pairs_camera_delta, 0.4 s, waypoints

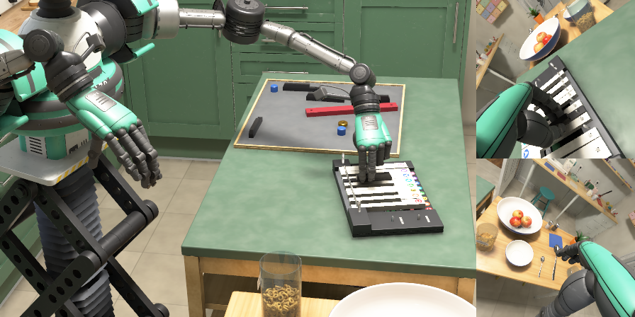R -181 15 1243, 5 89 46, 89 17 -42, 96, tips 15 -12 123, 21 106 124, 4 106 125, -13 107 122, -28 104 102. L 289 35 1793, 8 90 42, -3 -42 91, 6, tips 15 -37 124, 23 -58 125, 6 -58 125, -10 -42 56, -22 -42 51. Base. Camera 915, -4 -89 -46

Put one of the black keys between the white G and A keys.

R: position x=+0 y=+0 z=+0 thumb thumb_x=+0 thumb_y=+0 thumb_z=+0 | L: position x=+0 y=+0 z=+0 grip=+1 thumb thumb_x=+0 thumb_y=+1 thumb_z=+0 index index_x=+0 index_y=-1 index_z=+0 middle middle_x=+0 middle_y=-1 middle_z=+0 ring ring_x=+0 ring_y=+1 ring_z=+1 little little_x=+1 little_y=+1 little_z=+0 | base forward=+0 left=+0 turn_left=+0.0
